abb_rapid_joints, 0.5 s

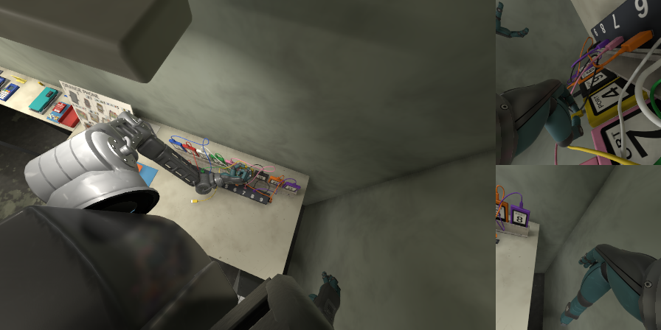R joints -54 12 4 142 5 -52 9, 251 -266 257, -1 0 -100, 100 0 -1, 96, tips 15 -12 123, 21 106 124, 4 106 125, -13 107 122. L joints 1 51 -78 89 -107 -66 60, 345 252 175, 96 29 -2, -29 96 -3, 0, tips 14 -37 105, 18 -57 109, 7 -45 62, -10 -44 56. Torso joints 694. Base. Camera 191 42 970, 19 25 -95, 80 -59 0
T_ROB_R: MoveAbsJ [-54.3,12.5,4.0,142.2,4.9,-51.7,9.4], vmax, fine, tool0;
T_ROB_R: g_MoveTo 96.0;
T_ROB_R: Set_thumb [14.9,-12.0,123.1];
T_ROB_R: Set_index [21.1,105.6,124.2];
T_ROB_R: Set_middle [3.9,106.3,125.3];
T_ROB_R: Set_ring [-12.5,106.7,121.6];
T_ROB_L: MoveAbsJ [0.8,51.1,-77.7,88.8,-107.3,-65.6,60.0], vmax, fine, tool0;
T_ROB_L: g_MoveTo 0.0;
T_ROB_L: Set_thumb [14.2,-37.0,104.8];
T_ROB_L: Set_index [18.3,-57.1,108.8];
T_ROB_L: Set_middle [6.6,-45.1,62.4];
T_ROB_L: Set_ring [-10.3,-43.6,55.6];
Set_torso [694.1];
Set_base [0.0,0.0,0.0];

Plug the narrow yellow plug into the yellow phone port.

T_ROB_R: MoveAbsJ [-54.5,12.5,4.1,142.3,4.9,-51.7,9.4], vmax, fine, tool0;
T_ROB_L: MoveAbsJ [0.1,52.6,-76.5,92.6,-101.6,-61.9,60.6], vmax, fine, tool0;
T_ROB_L: Set_thumb [19.2,-52.7,96.7];
T_ROB_L: Set_index [22.3,-39.0,96.6];
T_ROB_L: Set_middle [6.6,-45.2,62.7];
T_ROB_L: Set_ring [-10.2,-43.6,55.6];
